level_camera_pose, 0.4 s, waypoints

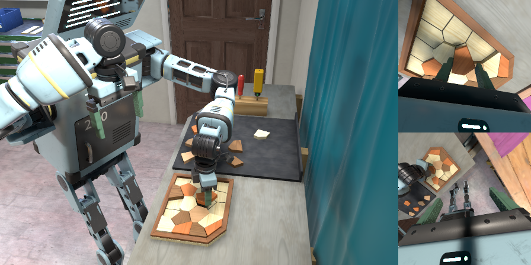R -202 430 702, 0 100 0, -63 0 -78, 110. L 2 815 842, 0 100 2, 20 2 -98, 52. Base. Camera 877, -1 55 83, 100 3 0
R450608426500600500437500422110 L501704461500600502520502402052 B500500500

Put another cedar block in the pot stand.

R450607426 L501705461500600502519502402047
